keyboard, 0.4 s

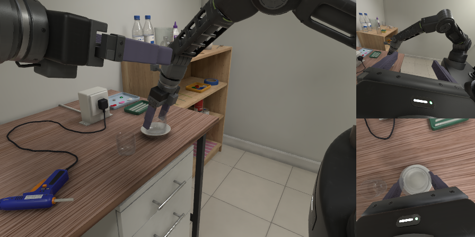R -78 368 789, -31 93 19, 53 0 85, 78. L -68 58 380, 56 23 79, 81 5 -59, 110. Camera 424, 1 41 91, 100 -2 0

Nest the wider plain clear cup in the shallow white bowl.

R> s1 z18
